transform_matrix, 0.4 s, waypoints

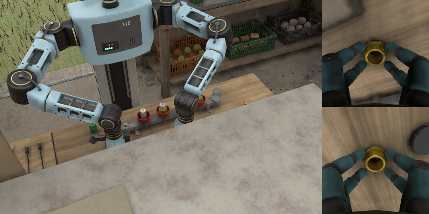R 481 -141 832, 0 0 -100, -97 26 0, 31, tips 18 -24 131, 19 23 131, -19 23 131, -19 -23 131. L 512 121 832, 0 0 -100, -38 -92 0, 30, tips 19 23 131, 19 -23 131, -19 -23 131, -19 23 131. Base. Camera 1196 -219 1783, -67 24 -70, 37 93 -3
right matrix: -0.259 -0.966 0.002 0.481 -0.966 0.259 0.000 -0.141 -0.001 -0.002 -1.000 0.832; gripper: 0.031; thumb: 0.018 -0.024 0.131; index: 0.019 0.023 0.131; middle: -0.019 0.023 0.131; ring: -0.019 -0.023 0.131
left matrix: 0.924 -0.381 0.002 0.512 -0.381 -0.924 -0.002 0.121 0.003 0.001 -1.000 0.832; gripper: 0.030; thumb: 0.019 0.023 0.131; index: 0.019 -0.023 0.131; middle: -0.019 -0.023 0.131; ring: -0.019 0.023 0.131
base: 0.000 0.000 0.000

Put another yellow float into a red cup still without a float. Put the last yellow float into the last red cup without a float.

right matrix: -0.259 -0.966 0.002 0.481 -0.966 0.259 -0.001 -0.141 0.000 -0.002 -1.000 0.833; gripper: 0.016; thumb: 0.018 -0.015 0.131; index: 0.019 0.015 0.131; middle: -0.019 0.017 0.131; ring: -0.019 -0.015 0.131
left matrix: 0.925 -0.381 0.002 0.512 -0.381 -0.925 -0.002 0.121 0.002 0.001 -1.000 0.832; gripper: 0.015; thumb: 0.019 0.015 0.131; index: 0.019 -0.015 0.131; middle: -0.019 -0.017 0.131; ring: -0.019 0.017 0.131
